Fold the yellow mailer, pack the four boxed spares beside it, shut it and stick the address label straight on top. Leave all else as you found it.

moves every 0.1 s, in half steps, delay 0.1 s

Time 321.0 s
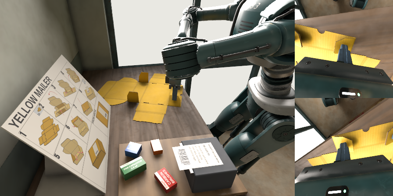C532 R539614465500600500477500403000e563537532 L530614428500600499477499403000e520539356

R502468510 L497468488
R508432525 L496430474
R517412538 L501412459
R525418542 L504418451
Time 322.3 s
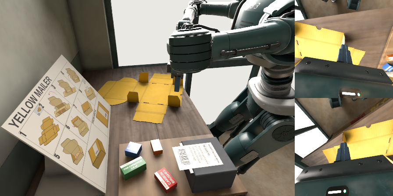C532 R543597473500600500477500403000e571527541 L530597418500600500477500403000e522529345

R487502462490564485540e477504479 L499504503505500517500
R483502453488580481540e472508474 L498506501505500524500
R483502453488580481540 L497506503505500524500
R483500453486580482540 L499506503507500523500e500500506
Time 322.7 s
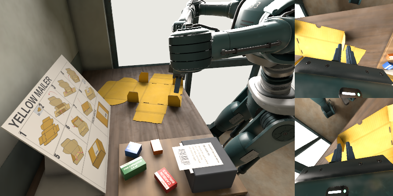C532 R541597467507600493444498417020e567528537 L530598418489599502477500403019e522529345

R481498454486582482540 L497504503507500523500
R481500454486582482540 L499506503504500522500
R481502452486580482540 L499506503504500522500
R480504454486578482537 L498508501505500517500
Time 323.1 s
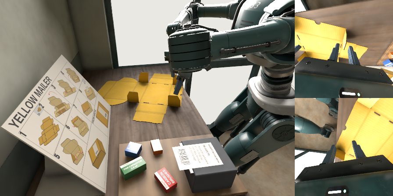C532 R537597457512597479407503462056e565532534 L530599419473596506477500403028e522529346

R481508458489572483500 L500510500503500514500
R486520465490558487500 L500514500
R488534475494542491500 L501518502
R493554488496524495500 L500520500
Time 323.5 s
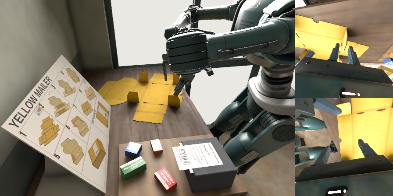C532 R533599448509594466402513511092e563536532 L530601419464593508477500403028e522532347

R498564494497510499500 L500520500
R500564500 L500520500
R500556500 L500520500
R500546500500500500500 L500520500
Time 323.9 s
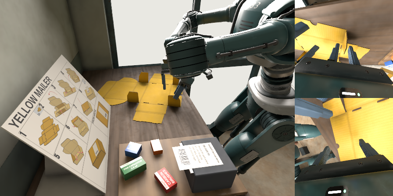C532 R532611447507593463404516522093e563543530 L530605419464593508477500403028e522534348

R500536500 L500518500
R500530500 L500512500
L497506499500500500500
hold
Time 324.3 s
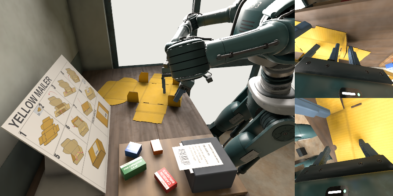C532 R532616447504593463403513522091e564546530 L530608419464593508477500403028e522536348

R503526501
hold
hold
L496502500
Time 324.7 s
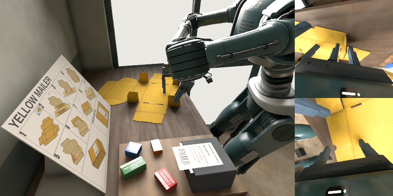C532 R532616447503593464403512523091e564546530 L530608419463593508477500403028e522536348

L494502500
hold
hold
hold
L498500501500500500495
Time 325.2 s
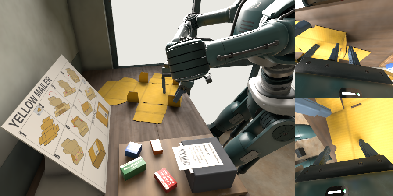C532 R532616447503593464403512523091e564546530 L530608419463593508477500403028e522536348

hold
L498502501500500500495
L496502500500500500495
L496502500500500500495
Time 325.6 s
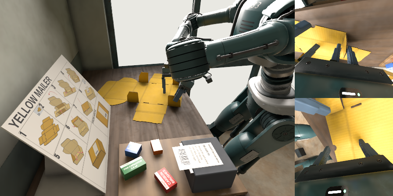C532 R532616447503593464403512523091e564546530 L530608419463593508477500403018e522536348

L496502500499500498495
L498502501499500498495
L498502501502500499496
L498502501502500499497
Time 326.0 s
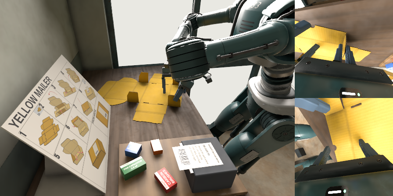C532 R532616447503593464403512523091e564546530 L530608419463593508477500403008e522536348

hold
L496502500500500500497
hold
hold
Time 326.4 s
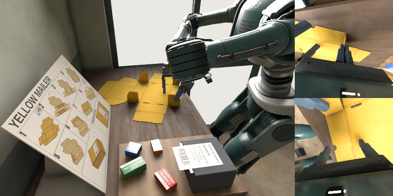C532 R532616447503593464403512523091e564546530 L530608419463593509477500403002e522536348

hold
L492498501499500496500
L486492502496500491505
L476488505495500487500
L466484507495500483500
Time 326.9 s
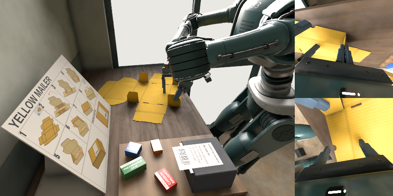C532 R532616447503593463403512523091e564546530 L529608419467594508477500403002e522535347

L459484510496498480500
L453488512496498480500
L451494513496498480500
L450502516496498478505
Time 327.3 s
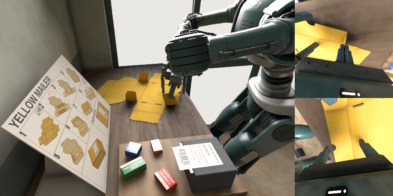C532 R531616447502593463403511523093e564546530 L523606420482598503476499403003e522532347

L450512516496498478500
L454520514496498480500
L463528510497496482500
L471532507497496482500
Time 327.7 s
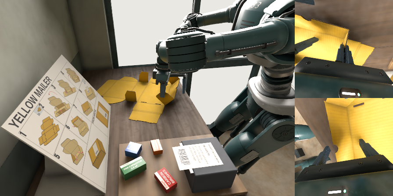C532 R531616447502593463403510522093e564546530 L514606422499600500476500403003e521532350

L481530506497498488500
L491522504498498494500
hold
hold
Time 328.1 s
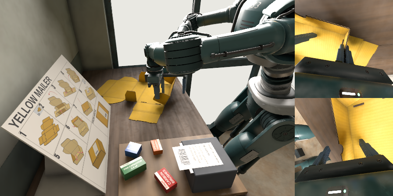C532 R531616447502593463403510522093e564546530 L510609423509600499477501403003e520534353

R511506500501500493460e497494497 L503514501
R507492501504500499460
R497490503503500503460
R483490505501500508460
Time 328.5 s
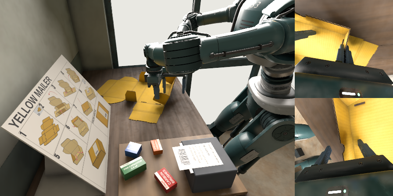C532 R532616447501594465403509523079e564544530 L510609424509600499477501403003e520534354

R476500505503498512460
R476506505503498512460
R484506504501500508460
R494502502501500502460
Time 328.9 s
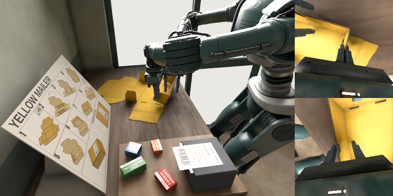C532 R528615448494594467402501522043e563543530 L510609424508600499477501403003e520534354

R498502501500500500466
hold
hold
hold
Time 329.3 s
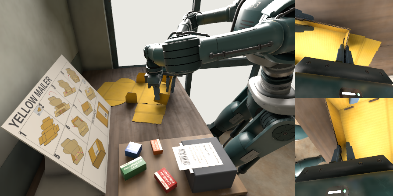C532 R526615448491594467402499522010e564543530 L510610423509600497478499402003e520535354

L501496504503502501540
L501498502503500501540
L500500500501500502540
L500502500500500500540
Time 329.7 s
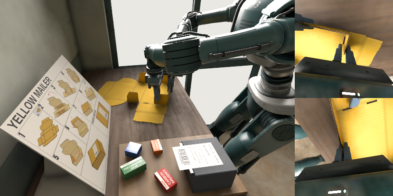C532 R526615448491594467402499522003e563543530 L510610424509600498477500403017e520535354

L500502500500500500540
L500500500500500500538
hold
hold
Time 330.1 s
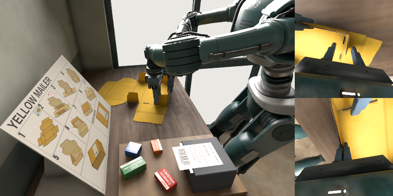C532 R526615448492594467402499522003e563543530 L510610424508600498477500403053e520535354

hold
hold
L500484500
L500452500
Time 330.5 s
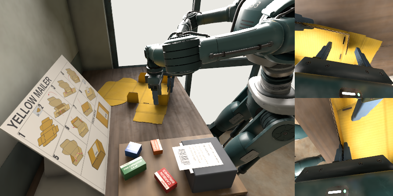C532 R526615448492594467402499522003e563543530 L510610424508600498477500403073e520535354

R502506499 L494432502500492500500
R502510499 L486440503500478500500
R502516499 L474462506500460500500
R503520501 L458486508498438501500e497486510
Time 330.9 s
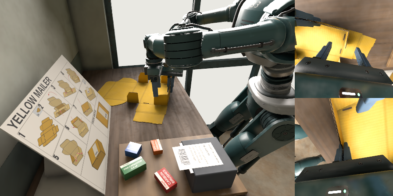C532 R526615448492594467402499522003e563543530 L509599424508600499484500401073e520530353

R503522501 L450500509498424501500
L446504511498420501500
L446504511501422502500
L444506512501420502500
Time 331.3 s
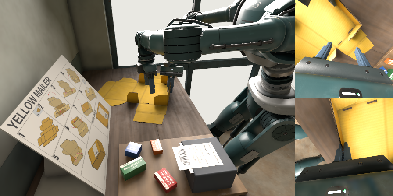C532 R526615448492594467402499522003e563543530 L500597426507600501533499406073e519528355

L444506512499420503500
L446504511498420501500
L448504510501422502500
L448504510501424502500
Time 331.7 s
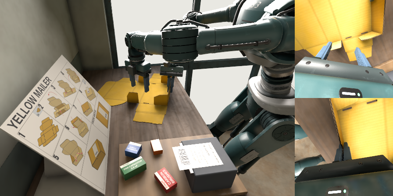C532 R526615448492594467402499522003e563543530 L489598428504600504579499439073e519529360

L458504508499442503500
L476502505498468501500
L492502501500488500500
hold
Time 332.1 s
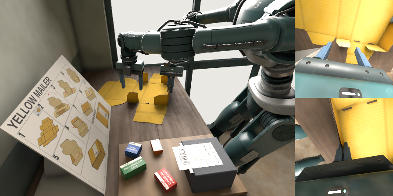C532 R526615448492594467402499522003e563543530 L481598430501600505597500476073e518530364

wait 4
L498502501
hold
hold
L502528499
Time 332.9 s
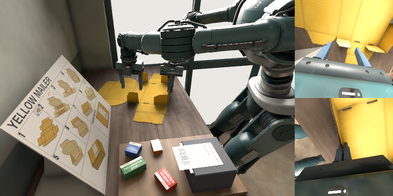C532 R526615448492594467402499522003e563543530 L481598429501600505597500477073e518530364

L503554497
L502570495
L502564495
L513546495
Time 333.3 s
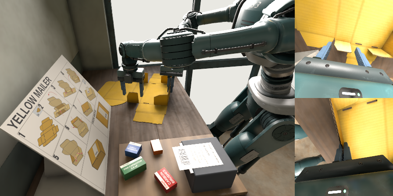C532 R526615448492594467402499522003e563543530 L481609429501600505597500477073e519534364

L521520494
L524494495
L528480495
R498524501 L532476494e499476481
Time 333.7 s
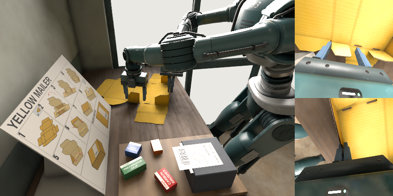C532 R527615448493594467402499520003e563543530 L485611428500600506597502477074e519536362

L536478492499500496500
L541484490
L544490491
L546498490
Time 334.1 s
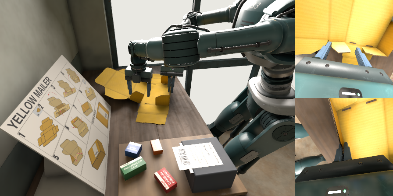C532 R527615448493594466402500520003e563544530 L490605427498600506597503478075e519531357

L548504490
L549510487
L547518488
L542524487
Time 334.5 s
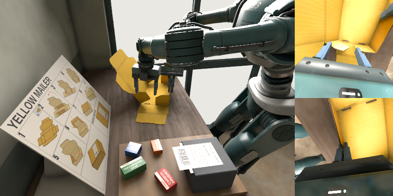C532 R527615448493594466402500520003e563544530 L498603425497600506597504478074e520529353

L536526488
L530528488
L520528490
L516526491
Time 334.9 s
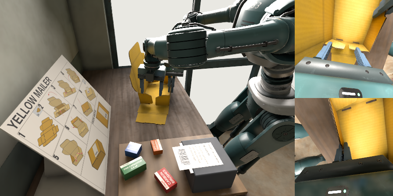C532 R527615448493594466402499520003e563544530 L503603424497600506597504478072e521529350

L515526494
hold
hold
hold
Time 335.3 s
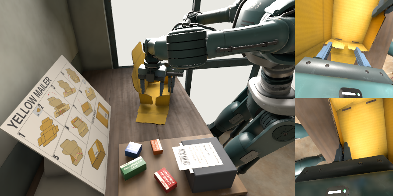C532 R527615448492594467402499520003e563544530 L503603424498600506597503477072e521529350

R496524501501506497510 L506526498497500493497
R496516501501506497509 L500526500
R496478500 L500526504
R496428500 L499526509
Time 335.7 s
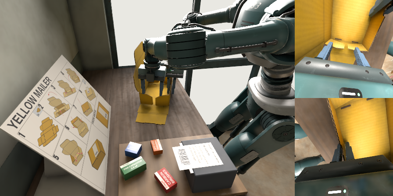C532 R527616448493594467402500522012e563545530 L504603424499600505597502478068e521530350

R496404501e498442512 L504526511
R497408508500494500500e500442511 L505528513
R496434534505474502500e513458521 L507528512
R496464564511452506500 L506528510
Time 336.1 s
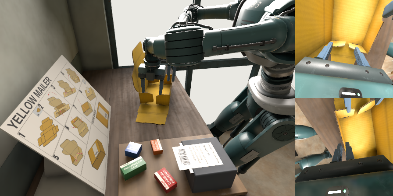C532 R527598449493594467402499519012e563535532 L504603426498600505597503478068e520529352

R493484589514432509500 L505526507
R492496603517420510500
R491502607519416510500
R490504610520416511500
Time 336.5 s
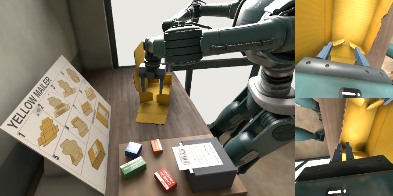C532 R526594468501597476405493469012e569530539 L504603428499600505597503478068e520529354

R490502610520416511500
R490502610520416511500
R489504608521416509500
R489508608519420510500e533486523
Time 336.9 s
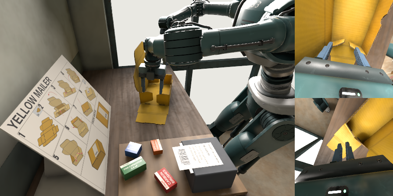C532 R525594490503599490440494420012e576528545 L504603428499600505597503478068e520529354

R493520602514438507500
R499536595511458506500
R507558581507478501500
R511570565503490501500
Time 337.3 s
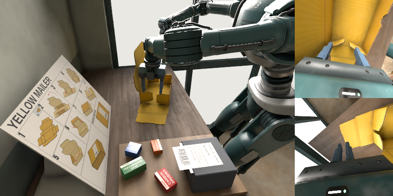C532 R525599511500600500476500403012e584528550 L504603428498600505597503478068e520530354

R507578538
R502580516
R497564503
R496544500
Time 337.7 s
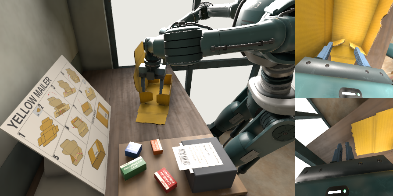C532 R526615518500600500478500402012e587533551 L504603428499600505597503478068e520530354

R497522499
hold
hold
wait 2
R498504501
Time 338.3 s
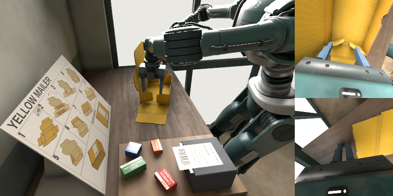C532 R526618518500600500478500402012e587536550 L504603428498600505597503478068e520530354

hold
R496504501
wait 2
R486504486500496500500
R477502470500494500500
R477502464500494500500
R487504473
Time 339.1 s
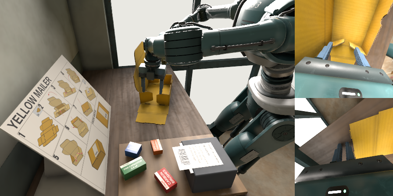C532 R524618515500600500480500402012e584536549 L504603428498600505597503478068e520530354

R494502485
hold
hold
R495498487494500502500
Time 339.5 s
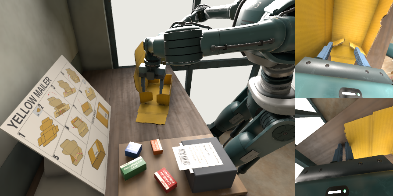C532 R523618513500600502481502402010e582536548 L504603428499600505597503478068e520530354

R494492485491500504500
R494484485481498506500
R492480486471498509500
R492480486463500510500 L506524498
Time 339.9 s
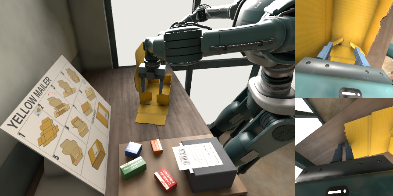C532 R523616512498600494481494402011e584536549 L504603428499600505597503478068e520530354

R491480484461502511500e540500519
R490482476463500510500e531502513
R489482468468500511500e521502509
R487488458475502508500e510510503
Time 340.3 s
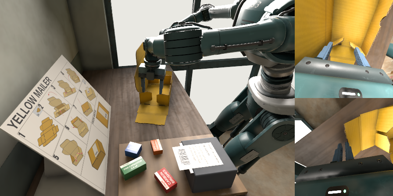C532 R522612510492595470482469407010e591536552 L504604428499600505597502478068e520529354

R485492448483500507500e494510496
R487500447
R490500452496500501500
R494490468498502501500
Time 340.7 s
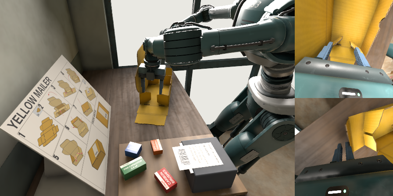C532 R520611501488592461483460410012e591537552 L504604428499600505597502478068e520529354

R495474483499502503500
R495460483490502506500
R494454479482502509500
R493450473477504512500
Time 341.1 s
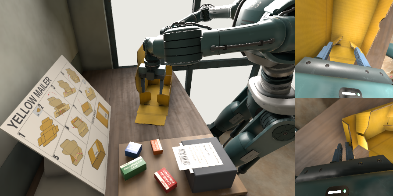C532 R520605497485589458483456412012e591537552 L504604428499600505597502478070e520529354

R491452467478504511500
R492470475485502506500
hold
R497500499
